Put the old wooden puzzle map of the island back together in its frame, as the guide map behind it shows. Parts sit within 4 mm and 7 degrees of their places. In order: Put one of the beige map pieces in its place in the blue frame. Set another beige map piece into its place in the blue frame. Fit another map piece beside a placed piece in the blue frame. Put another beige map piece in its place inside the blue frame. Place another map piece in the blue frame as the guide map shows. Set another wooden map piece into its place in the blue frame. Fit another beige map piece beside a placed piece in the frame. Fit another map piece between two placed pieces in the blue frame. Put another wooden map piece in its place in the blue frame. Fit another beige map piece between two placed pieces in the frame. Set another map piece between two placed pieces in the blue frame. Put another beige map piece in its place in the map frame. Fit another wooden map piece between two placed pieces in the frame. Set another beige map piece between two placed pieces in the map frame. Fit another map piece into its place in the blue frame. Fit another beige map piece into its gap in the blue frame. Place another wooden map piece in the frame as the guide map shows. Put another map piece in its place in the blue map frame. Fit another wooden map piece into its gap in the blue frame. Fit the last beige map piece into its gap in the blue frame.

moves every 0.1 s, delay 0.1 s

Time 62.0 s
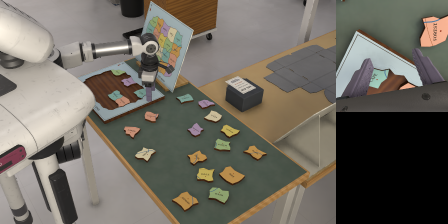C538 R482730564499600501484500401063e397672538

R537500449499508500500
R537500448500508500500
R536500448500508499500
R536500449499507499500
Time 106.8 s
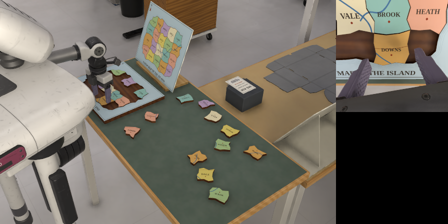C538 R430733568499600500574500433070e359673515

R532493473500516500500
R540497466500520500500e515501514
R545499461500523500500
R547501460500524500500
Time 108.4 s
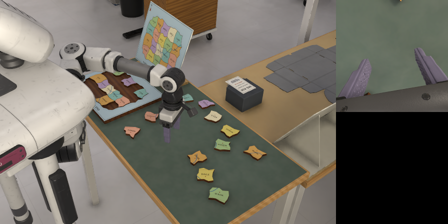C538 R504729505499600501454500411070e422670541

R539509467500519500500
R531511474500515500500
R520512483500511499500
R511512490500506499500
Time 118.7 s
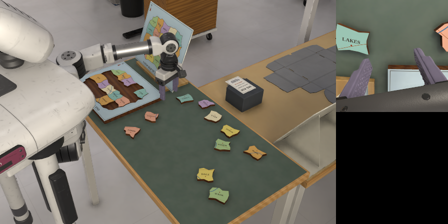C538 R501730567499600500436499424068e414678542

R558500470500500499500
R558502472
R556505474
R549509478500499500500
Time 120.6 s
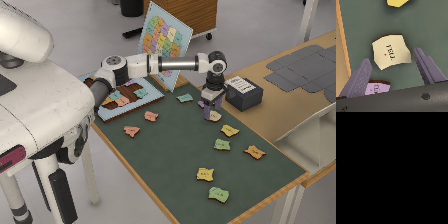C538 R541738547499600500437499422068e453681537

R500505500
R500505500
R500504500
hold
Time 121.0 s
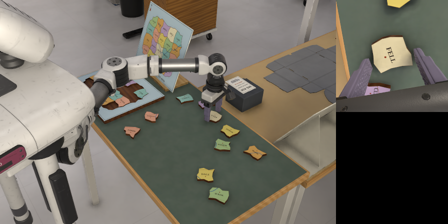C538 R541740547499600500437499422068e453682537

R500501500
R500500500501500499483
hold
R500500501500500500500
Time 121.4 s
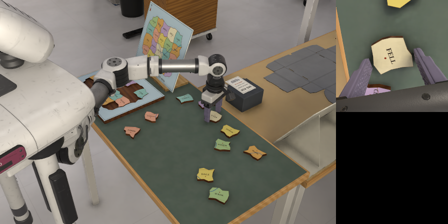C538 R541741547500600500437500422068e452682537

hold
hold
hold
hold
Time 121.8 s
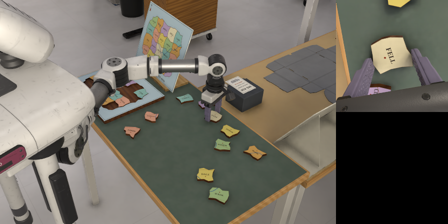C538 R541741548500600500437500422060e452682537

hold
R500496500
R499491500
R498484500500498500500
R496480501500496500500
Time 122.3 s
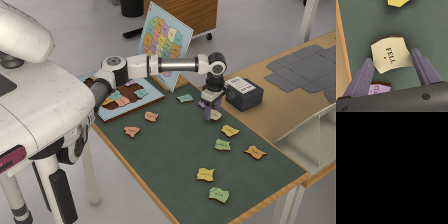C538 R541738547500600500437500422060e452681537

R490479503500491500500
R482481506500484500500
R473486510500476500500
R467492512499470500500e467497507
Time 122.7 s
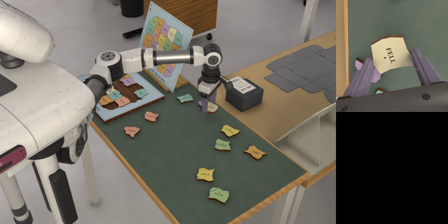C538 R535730549500600501452501412060e448677538

R463497513499467500500e464499507
R461499513500465500500e463499506
R461500514500464500500
R461501515500464500500
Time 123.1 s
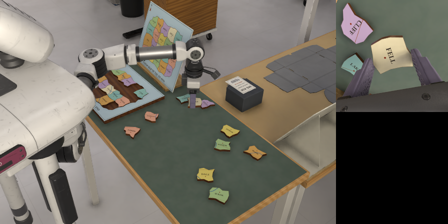C538 R520728555500600501500501400060e433675541

R461501515500465501500
R461500515500465501500
R462499516499464500500
R463500517499464500500
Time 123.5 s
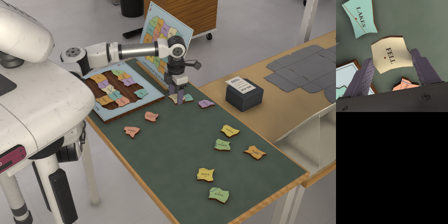C538 R503729561499600501550501413060e418674541

R464500519500464500500
R465500520500464501500
R467500522500465501500
R468500524500465500500
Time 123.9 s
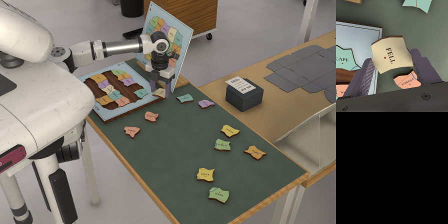C538 R488729569499600500587501451060e405673540

R469500525500464500500
R470500526500464500500
R471500526501465500500
R472500526501466500500e489501497
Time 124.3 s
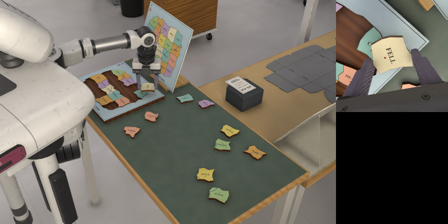C538 R475729580499600499600501502060e397671538

R474500524500469501500
R478500520500473501500
R484501515500481500500
R490503509500488500500
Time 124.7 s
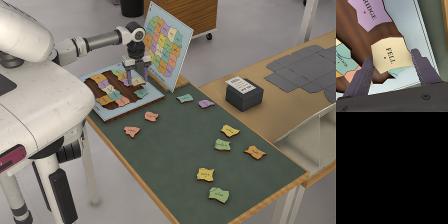C538 R464729589498600499590502544060e394671536

R496507505500494500500
R499509502
R500510500
R500510499
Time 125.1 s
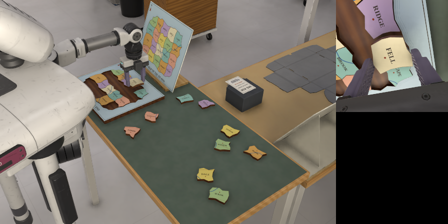C538 R463732591499600499586502551060e393672536

R500509500
R500506500
hold
hold
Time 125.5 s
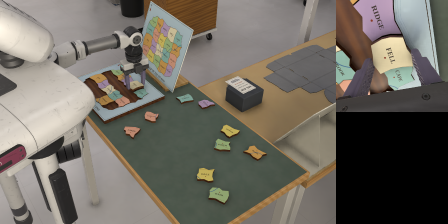C538 R463735591499600499586502550060e393674536

R500500500
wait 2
R500501500
R500502500500499500500
R500504500500498500500
R500505500
R500505500
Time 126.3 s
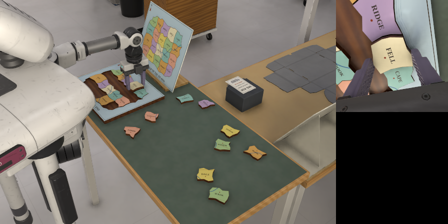C538 R463736591499600499586502552060e393675537

R500504500500501500500
R500503500
hold
hold
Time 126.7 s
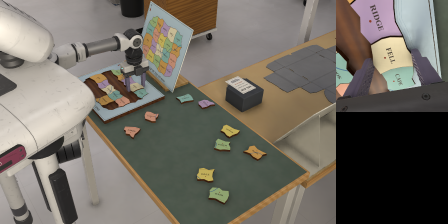C538 R463738591499600499586502551060e393675537

hold
R500500500500500500510
R500500500500500500507
hold
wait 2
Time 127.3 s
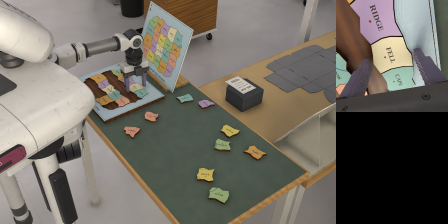C538 R463738591499600499586502551069e393676537

hold
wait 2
R500496500
R501493500
R502489499
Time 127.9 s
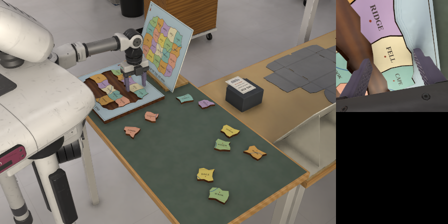C538 R463737591499600499586502551067e393675537

R505487496500501500500
R514488489500503500500
R523491481500505500508
R534495471500508500500
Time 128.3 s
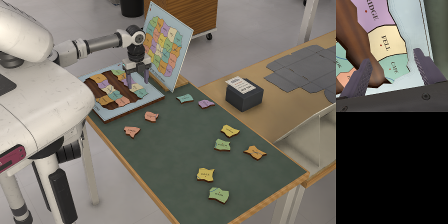C538 R467732588499600499587501549067e394673537

R542498465500509500500
R548500461500510500500
R550500460499511500500
R552500460499512499500
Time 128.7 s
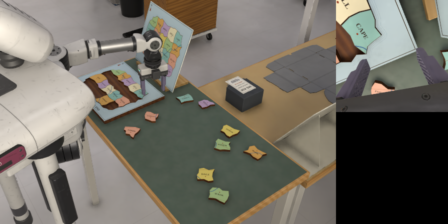C538 R485731573498600500593502536075e401671538

R554500462500512499500e538503506
R557500469500512500500e547505505
R560501480500513500500
R561502497500513500500
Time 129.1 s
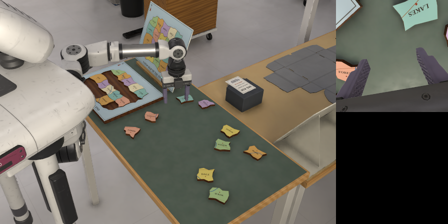C538 R508731559499600499598502519075e418671541

R559504511500512500500
R550507518500510499500
R539510519500508499500
R525510515501505499500
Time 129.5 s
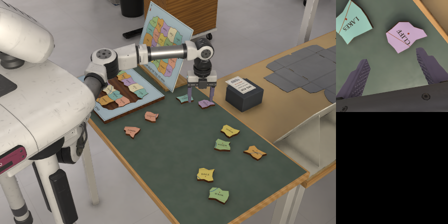C538 R532733563498600499600502502075e444675539

R514510509501503499500
R505508505
R501506503
R500503501
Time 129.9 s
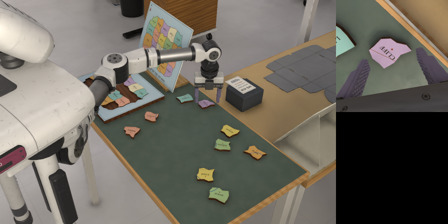C538 R537737566499600499600501498075e453678537

hold
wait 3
R500501500
R499502501500499500500
R499503501
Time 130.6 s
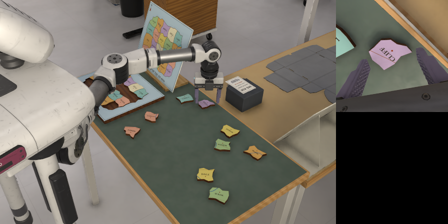C538 R537738566499600500600501498075e453678537

R500504500
R500505500
R500505500
R500504500
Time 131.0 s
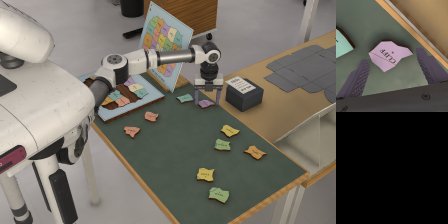C538 R537739566499600499600501499075e453679537

R500503500
R500502500
hold
R500501500500500501482
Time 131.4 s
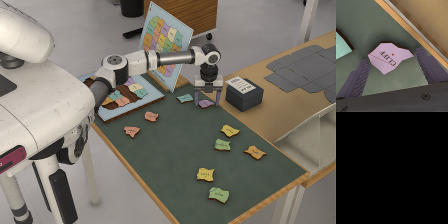C538 R537741566499600500600501499075e453680537

hold
R500500500500500500500
hold
hold
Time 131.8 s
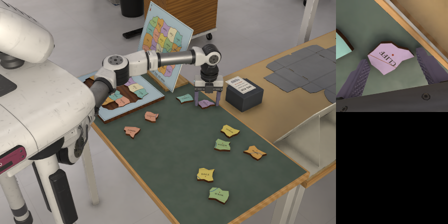C538 R537741566498600499600502499075e453680537

hold
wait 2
R500496500
R500491500
R499484500500501500500
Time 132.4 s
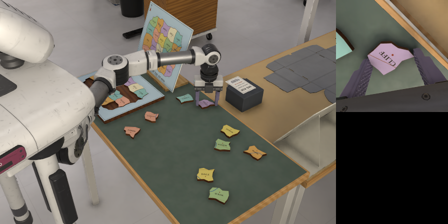C538 R537740566499600499600501499067e453680537

R496480500500504500500
R489479499500510500500
R481481499500516500500
R473485499500523500500
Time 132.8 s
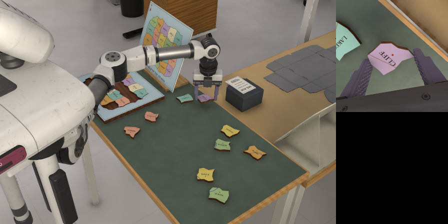C538 R535733566499600500600501492067e450676537

R467491498500529500500
R462497498500533500500
R460499498500535501500
R459500498500535501500
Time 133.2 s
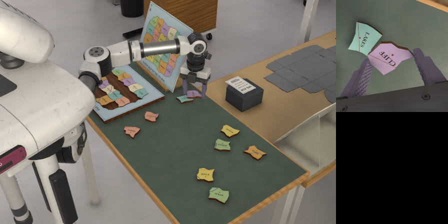C538 R521728565499600501589501454067e436673540

R460500498500535500500
R460500498499535500500
R460500498499536501500
R460500498500536501500
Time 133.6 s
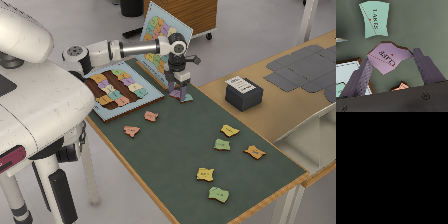C538 R504728565500600501554501416067e418673541

R460500498500535500500
R460500498499535500500
R460501499499536500500
R460500499500536500500
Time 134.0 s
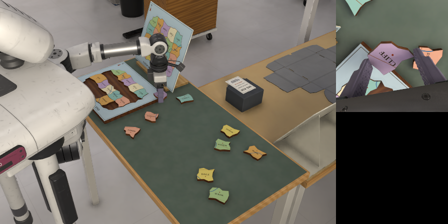C538 R487728564500600501504501400067e401675539

R460500498500535501500
R460500498500535501500
R460500498500536501500e467510486
R459500498500536500500e467511484
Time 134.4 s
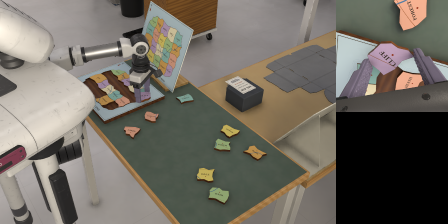C538 R470728563500600501453501411067e385677534

R460500498500535500500
R460500498500535501500
R461500498500535501500
R465500499499532501500
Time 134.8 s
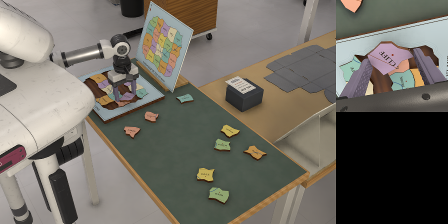C538 R453728562500600501415501447067e371681526

R470500499499527501500
R478502499500519500500
R486504499500512500500
R494507500500506500500
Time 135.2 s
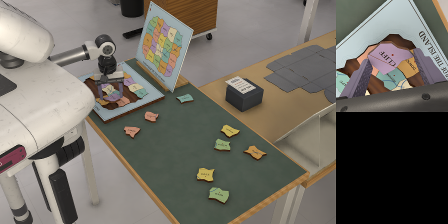C538 R440728561500600500401500483067e362683519

R498510500
R500511500
R500511500
R500509500
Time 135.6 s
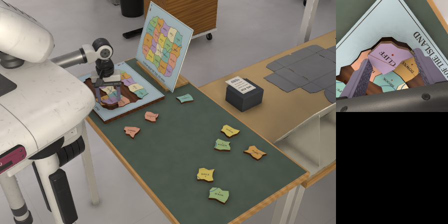C538 R438732561500600500401500488067e360685518

R500506500
hold
hold
hold
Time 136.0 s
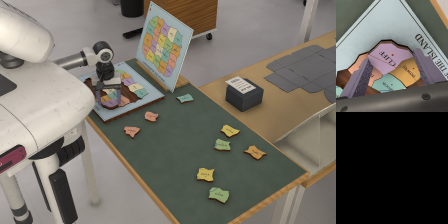C538 R438735561500600500401500488067e360686518

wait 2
R500501500
R500502501
R500504501
R500505500
R500504500
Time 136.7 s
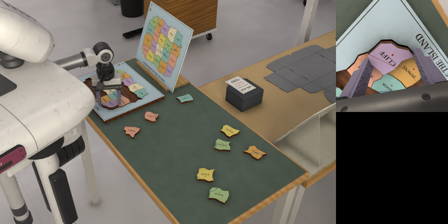C538 R438736562500600500401500488067e360687518

R499503500
hold
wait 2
R500500500500500500510
R500500500500500500507
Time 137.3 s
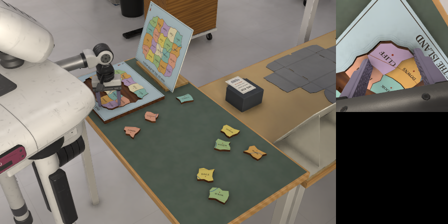C538 R438737562500600500401500488067e360687518

hold
hold
hold
hold
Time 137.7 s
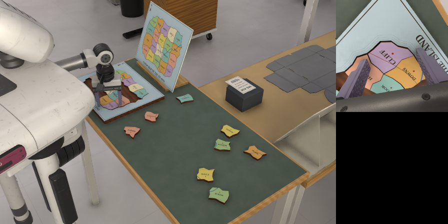C538 R438737562500600500401500488074e360687518

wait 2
R500496500
R501492499
R502488498
R505486495500501500500
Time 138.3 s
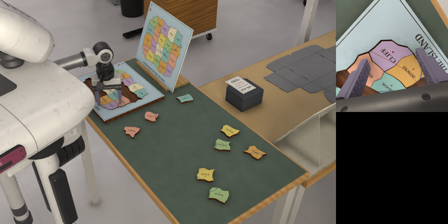C538 R438735561500600500401500488074e360686518

R511486488501502500500
R519489479500503500497
R528494469500504500500
R535497461500505500500
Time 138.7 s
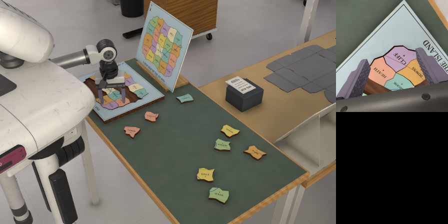C538 R444730555500600500400500492074e362683519

R539499455500506500500
R540500453499506500500
R541501453499506500500e532498522
R542501453499506500500e538499524
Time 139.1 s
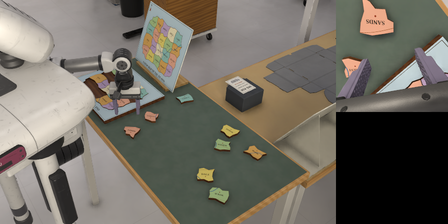C538 R461729536500600501400500500071e370681526

R542500453499506500500
R541500453500506500500
R541500453500507499500
R541500453499507499500
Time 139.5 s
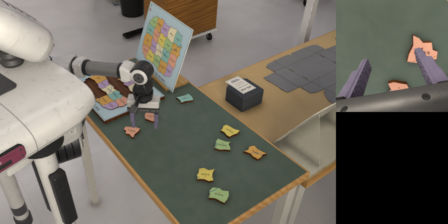C538 R479729516499600501400499509071e389679536

R541500453499506500500
R541500453500506500500
R542500453500506500500
R542500453500506499500
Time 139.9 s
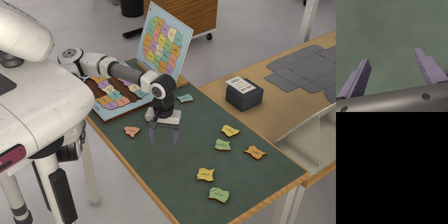C538 R496729496499600501402499519071e416675541

R541500453499506499500
R541500453499507500500
R542500453500507500500
R541500453500506499500
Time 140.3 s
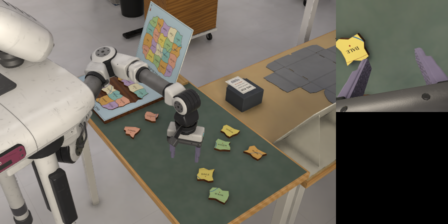C538 R514729476499600500404499528071e445672538

R540503454500506499500
R539506456500506499500
R534509462500505499500
R527511470500504499500
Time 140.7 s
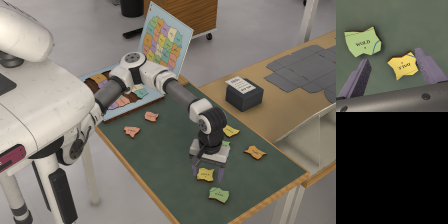C538 R531731457500600501407499536071e471671526

R518513481
R510512489499502500500
R504510496
R501507499
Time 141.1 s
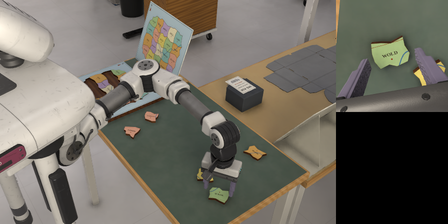C538 R538736449499600500408499539071e482674519

hold
hold
hold
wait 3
R501502500500499500500
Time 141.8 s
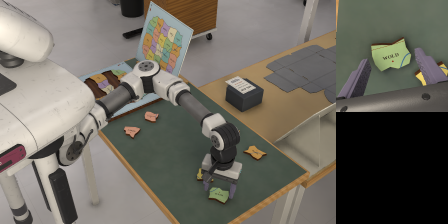C538 R538738449500600500408500539071e482675519

R501503500
R500505500500499500500
R500505500
R500506500
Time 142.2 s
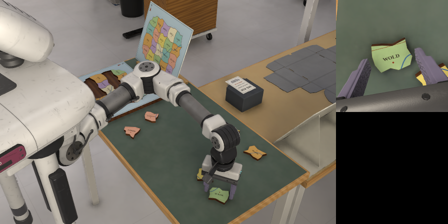C538 R538739449500600500408500538071e482676519

R500505500
R500504500
R500503500
hold
